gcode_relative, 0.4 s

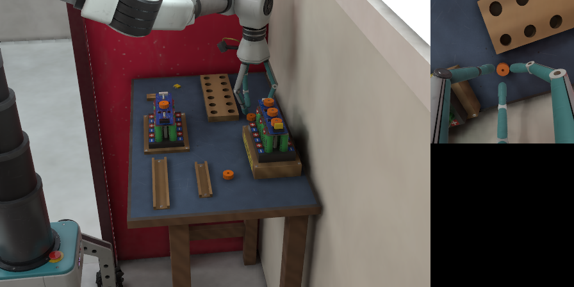R 670 12 40, 0 0 -100, 77 64 0, 31, tips 0 -22 200, 19 11 200, -19 11 200. Camera 410 -1320 804, 10 83 -55, 99 -12 -1

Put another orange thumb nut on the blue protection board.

G91 G1 X0.3 Y1.1 Z-19.6
